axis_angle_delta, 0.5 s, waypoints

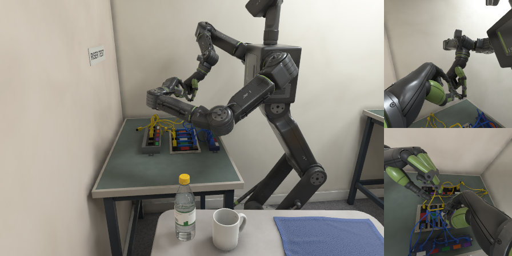R 384 -44 236, -1 40 -92, 90 -39 -18, 0, tips 15 41 123, 23 56 125, 6 55 125, -10 40 64, -22 39 58. L 424 -1 286, -52 -68 -52, 2 59 -80, 16, tips 15 -25 124, 15 -69 125, 6 -43 74, -10 -40 66, -22 -39 59. Base. Camera 427 1213 553, -4 -94 -35, -100 4 -1

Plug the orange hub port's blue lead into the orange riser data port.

right position: 0.2 0.8 -0.6; rotation: 0.80 -0.01 0.60 2.5; thumb: 0.0 0.7 -0.1; index: -0.1 -0.5 -0.1; middle: 0.0 -0.6 -0.1; ring: 0.0 0.0 0.2; little: 0.1 0.0 0.1
left position: 0.6 0.0 -2.8; rotation: -0.97 0.00 0.25 10.9; gripper: 1.6; thumb: 0.0 0.0 0.0; index: 0.0 0.0 0.0; middle: 0.0 0.0 0.0; ring: 0.0 0.0 0.0; little: 0.0 0.0 0.0
